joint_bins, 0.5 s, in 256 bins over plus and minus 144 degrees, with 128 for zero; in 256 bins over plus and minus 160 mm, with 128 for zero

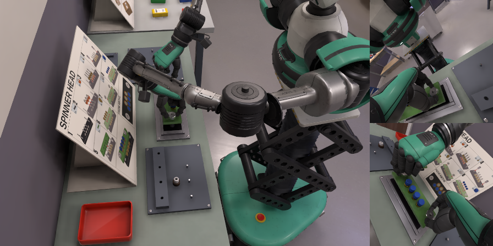R joints 127 47 -124 124 66 -46 61, 471 -76 76, -1 0 -100, 89 46 0, 9, tips 15 31 124, 15 65 125, 7 44 63, -10 43 56, -22 42 51. L joints 103 22 -100 70 127 -104 -124, 472 80 77, 1 -1 -100, 99 10 1, 10, tips 16 -30 124, 15 -64 125, 7 -45 62, -10 -43 56, -22 -42 51. Torso joints 222. Base. Camera 522 782 808, -9 -67 -74, -99 11 2

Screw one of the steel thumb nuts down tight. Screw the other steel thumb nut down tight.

126 115 132 125 130 101 169 0 128 128 128 128 128 128 128 128 128 128 128 128 128 128 128 133 121 122 132 116 121 94 0 128 128 128 128 128 128 128 128 128 128 128 128 128 128 128 128 128 128 128
